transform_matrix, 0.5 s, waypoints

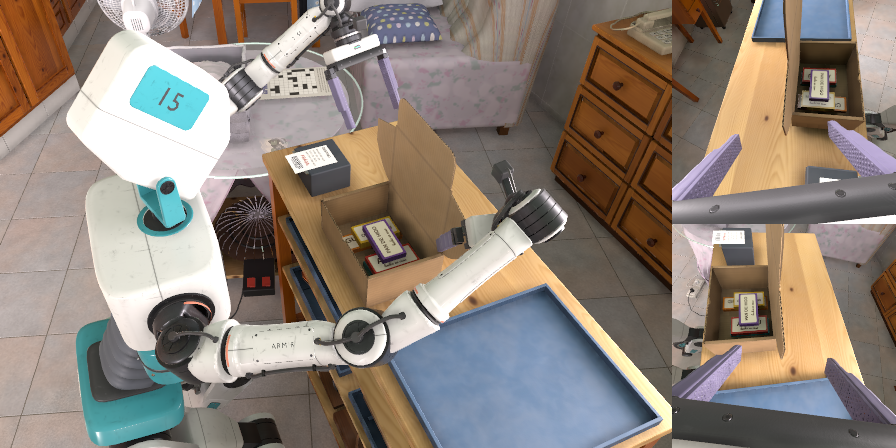R 586 -253 1081, 14 57 -81, 97 -24 0, 123. L 583 187 1081, 14 -57 -81, -97 -24 0, 128. Base. Camera 66 -832 1856, 27 65 -71, 92 -38 0
right matrix: 0.189 0.972 0.140 0.586 0.785 -0.235 0.573 -0.253 0.590 0.001 -0.808 1.081; gripper: 0.123
left matrix: 0.197 -0.970 0.144 0.583 -0.786 -0.244 -0.568 0.187 0.586 -0.001 -0.811 1.081; gripper: 0.128
base: 0.000 0.000 0.000

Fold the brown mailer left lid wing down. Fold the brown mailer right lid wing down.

right matrix: 0.099 0.993 0.068 0.585 0.836 -0.120 0.536 -0.214 0.540 0.003 -0.841 1.068; gripper: 0.083
left matrix: 0.111 -0.991 0.069 0.583 -0.835 -0.130 -0.535 0.150 0.540 0.002 -0.842 1.067; gripper: 0.060
